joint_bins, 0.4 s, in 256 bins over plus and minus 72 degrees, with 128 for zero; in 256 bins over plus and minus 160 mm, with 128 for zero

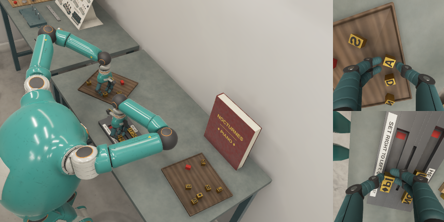R joints 113 46 -77 124 94 -85 86, 350 -25 45, 0 0 -100, 96 30 0, 15, tips 0 -17 145, 12 11 145, -12 19 147. L joints 115 87 -97 116 -81 74 -119, 450 295 35, 0 0 -100, -98 -18 0, 30, tips 0 24 145, 12 -23 146, -12 -23 147. Torso joints 411. Base. Camera -229 -929 1336, 49 51 -71, 79 -59 12

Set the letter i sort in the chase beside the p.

127 128 127 129 127 129 128 1 128 128 128 128 128 128 128 128 128 127 128 128 128 127 127 128 63 128 128 128 128 128 128 128 128 128 128 128 128 128
